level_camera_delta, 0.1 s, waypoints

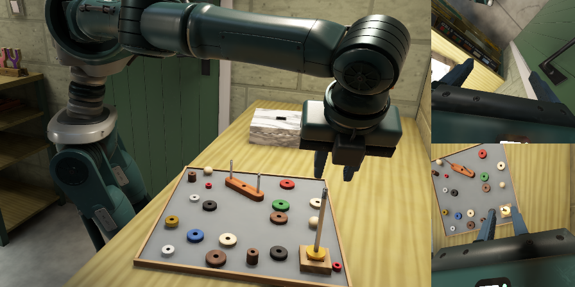R 175 238 456, 10 87 49, 98 0 -20, 30. L -55 131 1394, 0 100 0, -12 0 99, 110. Base. Camera 436, 0 40 92, 100 -1 0

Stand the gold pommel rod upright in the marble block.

R499512506500500500500 L500500501 B500500501
